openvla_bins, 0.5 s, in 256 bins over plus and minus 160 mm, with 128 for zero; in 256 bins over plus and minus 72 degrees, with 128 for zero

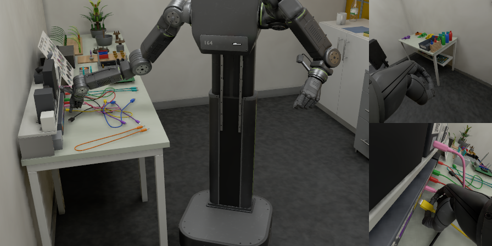R -561 -54 2139, -33 90 27, -14 -33 93, 5, tips 15 25 91, 16 48 91, 6 38 52, -8 36 47, -18 35 42. L 370 -51 1464, -47 76 45, 19 -41 89, 0, tips 14 -36 90, 16 -46 91, 5 -37 57, -8 -35 51, -18 -34 46. Base. Camera 827, -3 -91 -41

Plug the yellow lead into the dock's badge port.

126 125 127 128 128 129 0 128 128 128 128 128 128 128 128 128 128 128 128 128 128 128 128 128 128 128 128 128 0 128 128 128 128 128 128 128 128 128 128 128 128 128 128 128 128 128 128
